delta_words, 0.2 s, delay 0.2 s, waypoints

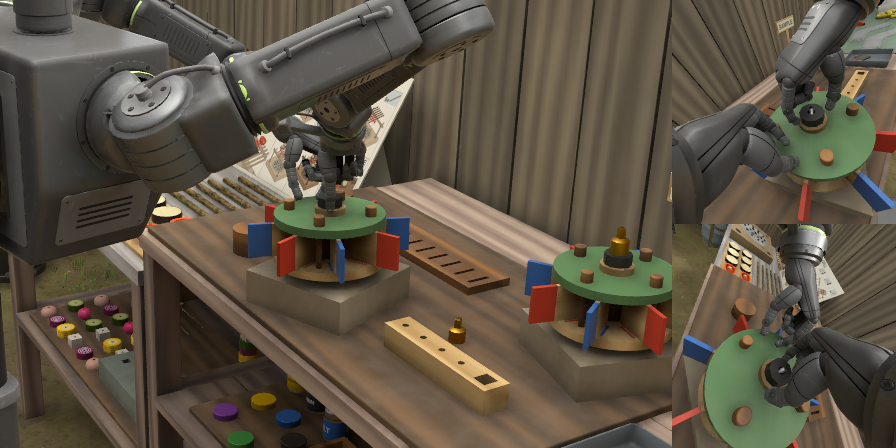R 9 535 1496, 0 100 -1, 2 1 100, 27, tips 12 11 105, 13 67 106, 5 36 60, -9 34 52, -18 33 47. L -22 548 1551, 1 91 -42, -100 0 -1, 9, tips 13 -23 105, 13 -53 105, 5 -37 63, -8 -34 56, -18 -33 50. Base. Camera 705, 1 36 93, 100 -3 0

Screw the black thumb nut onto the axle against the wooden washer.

R away 2 tipaway 1 ccw 35 close 1t500500500i500500500m500500501r500500503l501499502 L left 1 down 2 tipaway 0 close 1t500499500i500499500m500500500r500500500l500500499 B500500500
